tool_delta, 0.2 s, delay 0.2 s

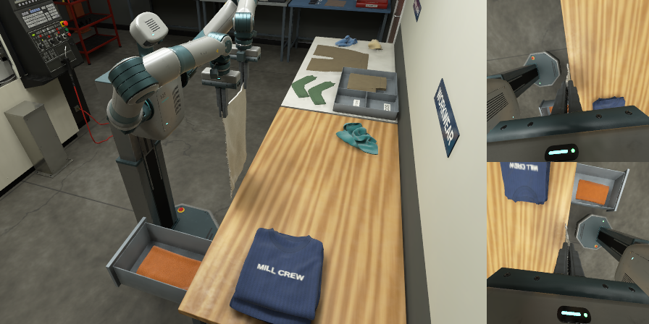R -86 624 1053, 0 100 0, -95 0 32, 3. L -8 624 1285, -1 100 0, 95 1 -32, 4. Base. Camera 1941, -1 63 77, 100 2 0

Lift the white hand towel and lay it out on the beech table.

R500500500500500500497 L500500500500500500501 B500500500
